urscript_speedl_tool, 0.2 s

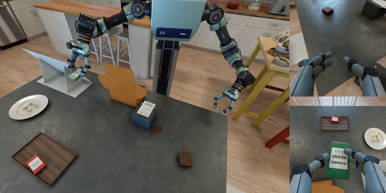R -330 396 583, -29 84 -45, -90 -8 44, 40, tips 0 -29 146, 12 22 145, -12 34 147. L 475 622 549, -57 71 -42, -58 1 81, 25, tips 0 21 145, 12 -20 147, -12 -20 147. Base. Camera 1469, 2 69 72, 100 -3 0

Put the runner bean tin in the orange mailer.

speedl(in_tool([0.000, 0.000, 0.000, 0.00, 0.00, 0.00]), a=5) # right
rq_move(205) # right
set_thumb([0.000, 0.020, -0.006]) # right
set_index([0.000, -0.016, -0.004]) # right
set_middle([0.000, -0.006, -0.004]) # right
speedl(in_tool([0.000, 0.000, 0.000, 0.00, 0.00, 0.00]), a=5) # left
rq_move(206) # left
set_thumb([0.000, 0.000, 0.000]) # left
set_index([0.000, 0.000, 0.000]) # left
set_middle([0.000, 0.000, 0.000]) # left
set_base([-0.241, 0.180, -0.27])
